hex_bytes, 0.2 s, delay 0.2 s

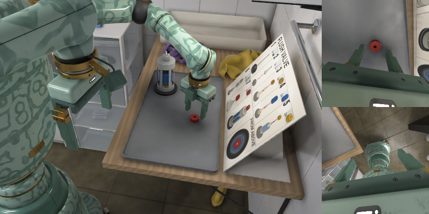R -135 380 395, 0 100 0, -38 0 -93, 110. L 123 656 736, 0 100 -1, 72 0 -69, 55. Base. Camera 1503, 0 65 76, 100 0 0

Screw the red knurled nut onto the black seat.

8008008008008008000008018048578077FA7FFDC1800800800
